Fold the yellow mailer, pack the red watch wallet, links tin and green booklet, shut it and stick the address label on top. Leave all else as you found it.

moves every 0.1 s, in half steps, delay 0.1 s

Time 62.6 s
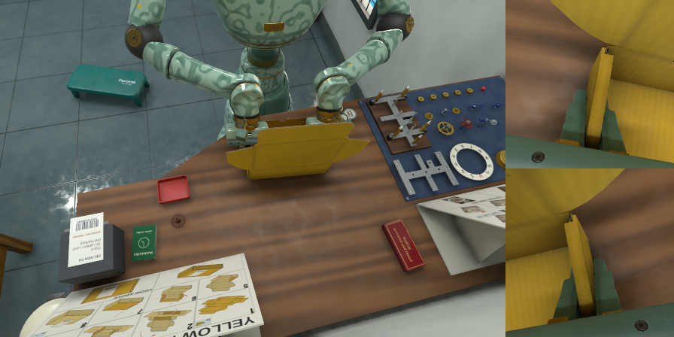C564 R499686341503585448400498491011e434629401 L554685346506584446400500490009e602637428

R499534498
R499536498
hold
hold
hold
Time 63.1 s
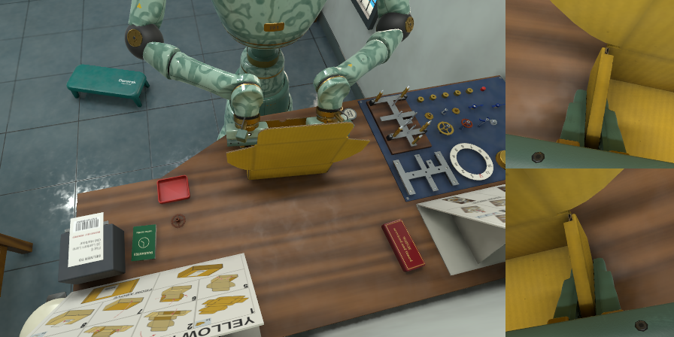C564 R499687341503586449400498491010e434629401 L554685346506584446400500490009e602637427

R499522498493500498505
R499510498494498495500 L503510498
R499500498 L503504498
R499494498 L503496498
R499494498
hold
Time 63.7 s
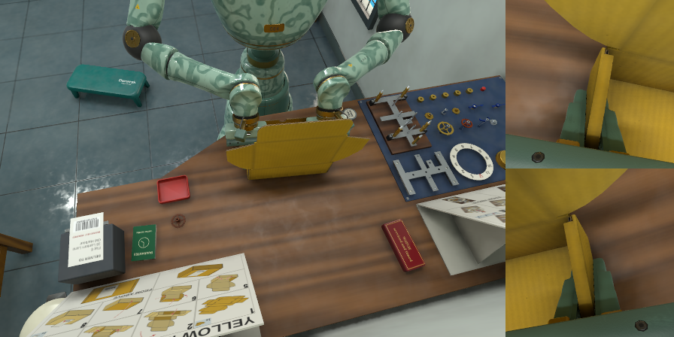C564 R500686341505585447400500490010e432630402 L554685346505583445400500490009e603637428

hold
hold
B502499500
B506497500
B511494500
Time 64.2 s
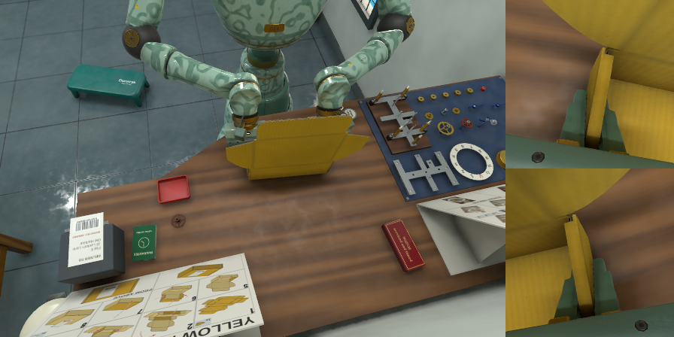C564 R499685340505584447400500490009e432630401 L554684345505583444400500490009e603637427

B515491500
B518489500
R498500497 B521488500
B524487500
B527485500
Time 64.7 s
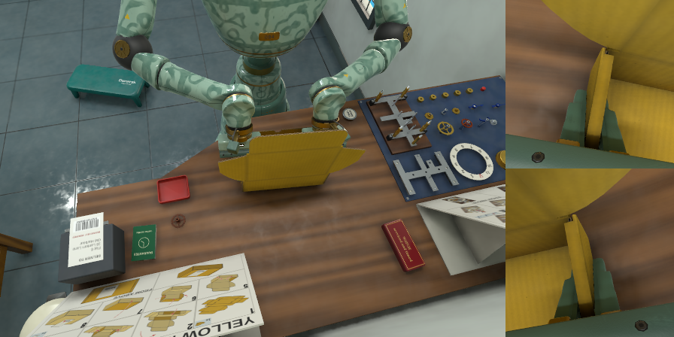C564 R495686329505585447400500490009e427629390 L549684334506583445400500490009e598637416

B528484500
B528484500
B528484500
B527484500
B526485500
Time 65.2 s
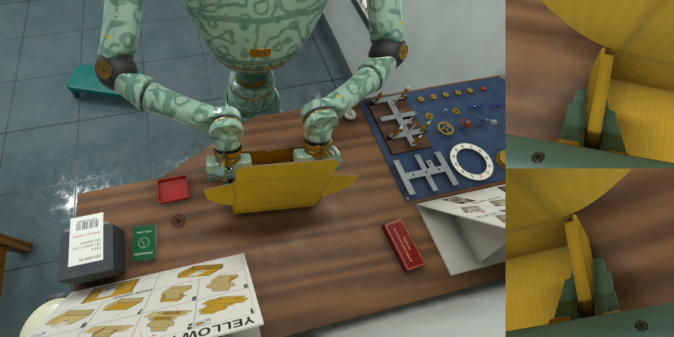C564 R488686312505585447400500490009e420629373 L542684318506583445400500490009e591637400

B525486500
B522488500
L503500500 B518490500
B514492500
B510494500
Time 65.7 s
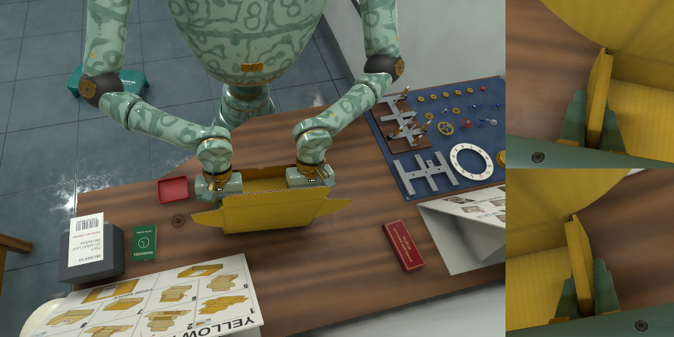C564 R483686300506585447401500490009e415629362 L537684306506583445400500490009e586637388

B506496500
hold
hold
R514502502500498500500 L514502505500498500500
R527506503500496500500 L527506510500496500500
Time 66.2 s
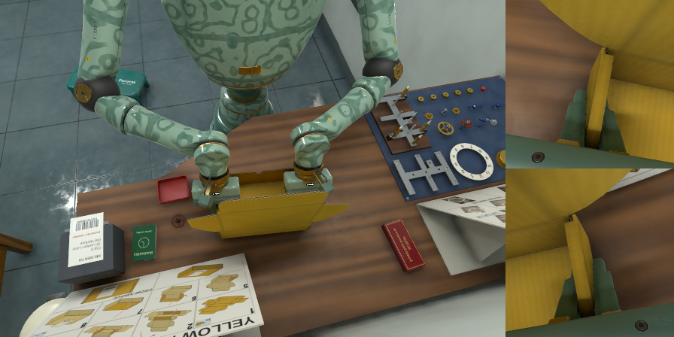C564 R483686299506585448401500489009e415629360 L537685305506584446401500490009e586637387

R537506503 L536506506
R538508502497500500521 L538508502499500498520
R526506501 L527506500
R511506502 L512506499
hold
